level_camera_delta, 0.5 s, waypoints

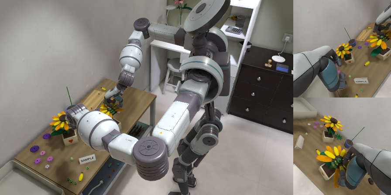R -215 1062 1166, 12 99 -3, -96 12 25, 13, tips 24 34 134, 26 82 134, 9 54 93. L -378 968 867, 0 100 0, 68 0 -74, 14, tips 24 -34 133, 26 -82 135, 9 -54 93. Base. Camera 1271, 0 64 77, 100 0 0

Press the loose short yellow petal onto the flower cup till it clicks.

R499513500500500500501t500500500i500501502m500500500 L500500500t500500500i500500500m500500500 B500500500
